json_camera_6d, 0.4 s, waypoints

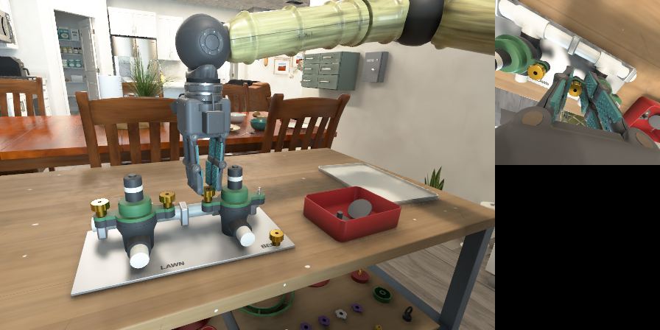R -80 26 515, -4 95 30, 85 -13 51, 23. Camera 1105, 4 -95 -31
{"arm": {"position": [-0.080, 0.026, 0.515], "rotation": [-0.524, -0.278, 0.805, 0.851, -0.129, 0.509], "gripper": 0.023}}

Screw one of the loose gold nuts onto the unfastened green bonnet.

{"arm": {"position": [-0.076, 0.027, 0.516], "rotation": [-0.255, -0.306, 0.917, 0.967, -0.051, 0.251], "gripper": 0.038}}
